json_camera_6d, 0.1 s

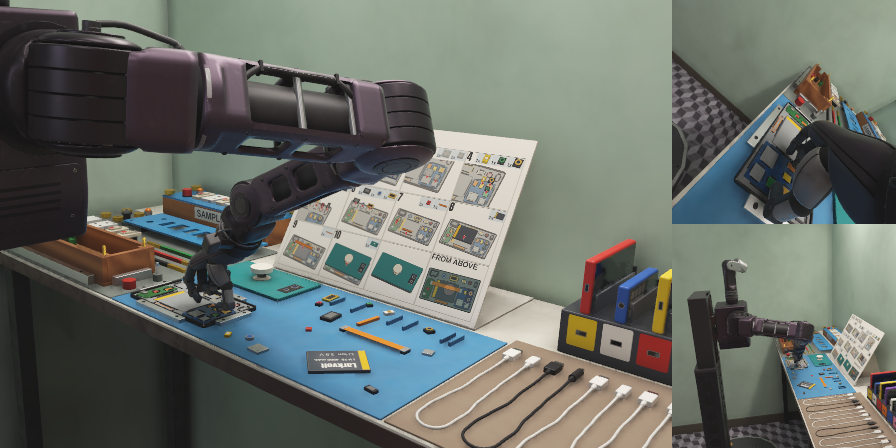R -189 125 1040, -3 97 24, -74 -18 64, 24, tips 13 14 91, 13 65 91, 5 36 63, -8 34 56, -18 33 50. Base. Camera 387, 3 -97 -24
{"arm": {"position": [-0.189, 0.125, 1.040], "rotation": [-0.667, 0.164, -0.727, -0.745, -0.180, 0.643], "gripper": 0.024, "thumb": [0.013, 0.014, 0.091], "index": [0.013, 0.065, 0.091], "middle": [0.005, 0.036, 0.063], "ring": [-0.008, 0.034, 0.056], "little": [-0.018, 0.033, 0.050]}, "base": [0.000, 0.000, 0.000]}

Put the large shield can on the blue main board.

{"arm": {"position": [-0.185, 0.121, 1.033], "rotation": [-0.667, 0.164, -0.727, -0.745, -0.179, 0.643], "gripper": 0.018, "thumb": [0.014, 0.018, 0.091], "index": [0.014, 0.060, 0.091], "middle": [0.005, 0.036, 0.063], "ring": [-0.009, 0.034, 0.055], "little": [-0.017, 0.033, 0.051]}, "base": [0.000, 0.000, 0.000]}
